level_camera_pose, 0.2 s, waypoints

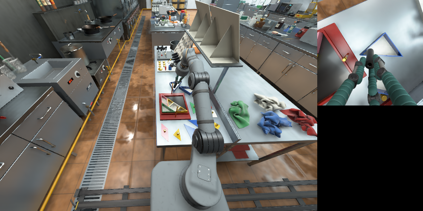R 163 567 784, -10 94 34, -27 -35 90, 22. Base. Camera 1511, 0 75 66, 100 0 0
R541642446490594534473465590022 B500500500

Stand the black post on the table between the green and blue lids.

R542636439491595530473468591012
